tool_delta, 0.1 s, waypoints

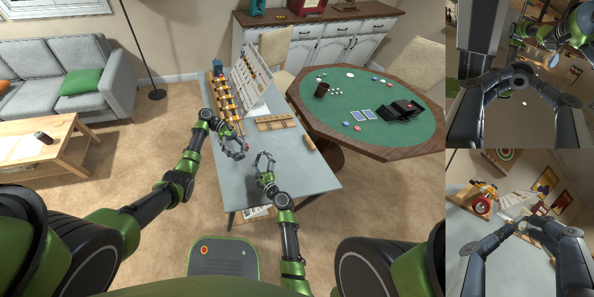R 191 658 415, -1 -18 98, 72 -68 -11, 20, tips 0 -17 144, 12 21 146, -12 20 147. L 62 560 365, 35 -1 -94, 90 28 33, 22, tips 0 21 145, 12 -16 146, -12 -20 146. Base. Camera 1543, 0 82 57, 100 0 0

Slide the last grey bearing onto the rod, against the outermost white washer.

R520452498500499500485t500506498i500493498m500493498 L509475473490499501485t500494499i500504499m500505498 B500500500
